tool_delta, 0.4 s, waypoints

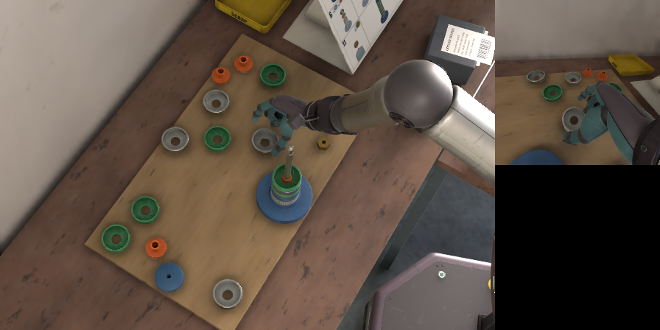R 54 1443 738, -44 86 -24, -47 0 88, 51, tips 15 2 125, 15 92 125, 7 44 74, -10 40 66, -22 39 59. Camera 1500, 1 91 42, 100 -1 0

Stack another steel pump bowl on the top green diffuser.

R492499515500500500494t500504500i500495500m500500500r500500500l500500500
